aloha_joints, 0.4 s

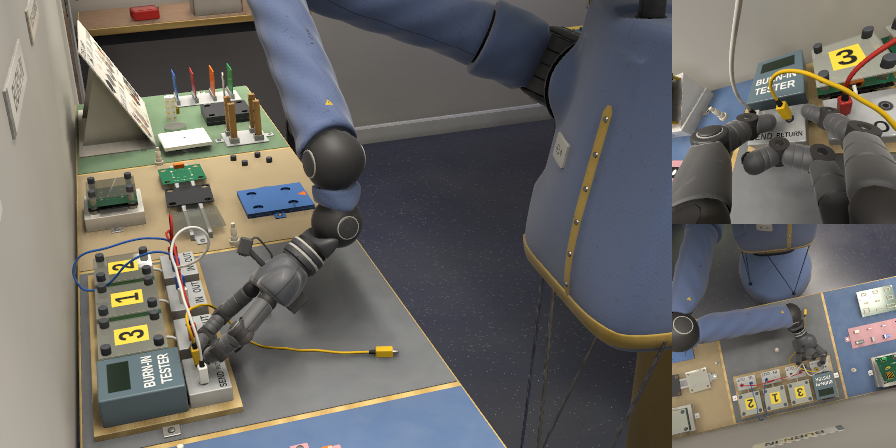R joints 114 14 -123 127 -47 -54 -71, 743 107 53, 78 33 -54, 11 -91 -40, 2, tips 0 -21 170, 15 31 177, -15 -25 119. Torso joints 567. Base. Camera 722 1133 720, -15 -89 -42, -98 18 -4
[1.998, 0.242, -2.155, 2.217, -0.819, -0.934, -1.245, 0.01, 0.000, -0.021, 0.170, 0.015, 0.031, 0.177, -0.015, -0.025, 0.119, 0.567, 0.000, 0.000, 0.000]

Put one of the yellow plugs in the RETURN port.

[2.006, 0.236, -2.150, 2.207, -0.834, -0.903, -1.240, 0.00, 0.000, -0.018, 0.169, 0.015, 0.031, 0.178, -0.015, -0.025, 0.119, 0.567, 0.000, 0.000, -0.001]
